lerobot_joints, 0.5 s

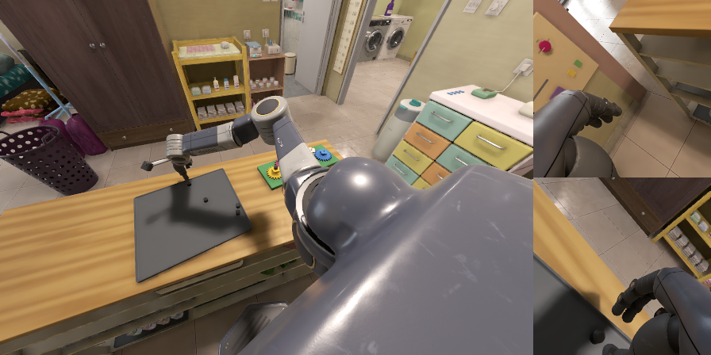R joints 30 90 -111 64 65 -49 63, 673 -222 872, -1 0 -100, 97 -22 -1, 31, tips 15 24 124, 23 70 125, 7 70 126, -10 41 66, -22 39 59. L joints 106 4 -60 127 12 -92 -10, 332 411 875, 0 0 -100, -87 -50 0, 96, tips 15 12 123, 21 -106 124, 4 -106 125, -13 -107 122, -28 -104 102. Torso joints 559. Base. Head -50 48. Camera 85 -59 1419, 43 -51 -74, -76 -65 0
{"right_j1.pos": 30.3, "right_j2.pos": 89.5, "right_j3.pos": -111.4, "right_j4.pos": 63.8, "right_j5.pos": 65.1, "right_j6.pos": -48.6, "right_j7.pos": 62.9, "right_grip.pos": 33, "right_thumb_x.pos": 15.2, "right_thumb_y.pos": 23.9, "right_thumb_z.pos": 124.2, "right_index_x.pos": 23.3, "right_index_y.pos": 70.3, "right_index_z.pos": 125.4, "right_middle_x.pos": 6.6, "right_middle_y.pos": 70.4, "right_middle_z.pos": 125.6, "right_ring_x.pos": -9.8, "right_ring_y.pos": 40.6, "right_ring_z.pos": 65.8, "right_little_x.pos": -21.7, "right_little_y.pos": 39.4, "right_little_z.pos": 59.4, "left_j1.pos": 106.0, "left_j2.pos": 4.2, "left_j3.pos": -60.5, "left_j4.pos": 126.8, "left_j5.pos": 12.1, "left_j6.pos": -92.3, "left_j7.pos": -9.9, "left_grip.pos": 100, "left_thumb_x.pos": 15.1, "left_thumb_y.pos": 12.0, "left_thumb_z.pos": 123.1, "left_index_x.pos": 21.1, "left_index_y.pos": -105.7, "left_index_z.pos": 124.2, "left_middle_x.pos": 4.0, "left_middle_y.pos": -106.2, "left_middle_z.pos": 125.3, "left_ring_x.pos": -12.5, "left_ring_y.pos": -106.9, "left_ring_z.pos": 121.5, "left_little_x.pos": -28.1, "left_little_y.pos": -104.4, "left_little_z.pos": 102.2, "t1.pos": 559.1, "forward.pos": 0.0, "left.pos": 0.0, "turn_left.pos": 0.0, "pan.pos": -49.6, "tilt.pos": 47.8}

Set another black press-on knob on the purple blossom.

{"right_j1.pos": 29.5, "right_j2.pos": 86.3, "right_j3.pos": -112.4, "right_j4.pos": 62.1, "right_j5.pos": 61.4, "right_j6.pos": -46.3, "right_j7.pos": 65.0, "right_grip.pos": 33, "right_thumb_x.pos": 15.3, "right_thumb_y.pos": 24.1, "right_thumb_z.pos": 124.2, "right_index_x.pos": 23.3, "right_index_y.pos": 70.3, "right_index_z.pos": 125.4, "right_middle_x.pos": 6.6, "right_middle_y.pos": 70.5, "right_middle_z.pos": 125.6, "right_ring_x.pos": -9.8, "right_ring_y.pos": 40.3, "right_ring_z.pos": 65.5, "right_little_x.pos": -21.6, "right_little_y.pos": 39.4, "right_little_z.pos": 59.5, "left_j1.pos": 106.0, "left_j2.pos": 4.1, "left_j3.pos": -60.5, "left_j4.pos": 126.8, "left_j5.pos": 12.0, "left_j6.pos": -92.3, "left_j7.pos": -10.0, "left_grip.pos": 100, "left_thumb_x.pos": 15.0, "left_thumb_y.pos": 12.0, "left_thumb_z.pos": 123.1, "left_index_x.pos": 21.1, "left_index_y.pos": -105.7, "left_index_z.pos": 124.2, "left_middle_x.pos": 4.0, "left_middle_y.pos": -106.2, "left_middle_z.pos": 125.3, "left_ring_x.pos": -12.5, "left_ring_y.pos": -106.9, "left_ring_z.pos": 121.5, "left_little_x.pos": -28.2, "left_little_y.pos": -104.4, "left_little_z.pos": 102.2, "t1.pos": 559.2, "forward.pos": 0.0, "left.pos": 0.1, "turn_left.pos": 0.0, "pan.pos": -49.5, "tilt.pos": 47.8}
